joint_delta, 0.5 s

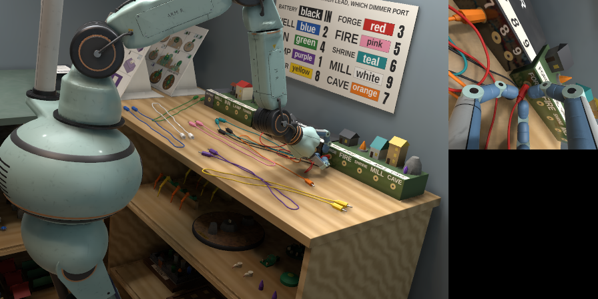R joints 20 51 112 -26 -49 67, 620 -153 34, 87 2 -50, 28 -85 44, 18, tips 0 -17 132, 14 8 133, -15 9 133. Torso joints 311. Base. Camera -437 -1158 539, 54 77 -34, 84 -54 11

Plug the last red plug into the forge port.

R512502502465492506499t500501500i500500500m501500500 B500500500
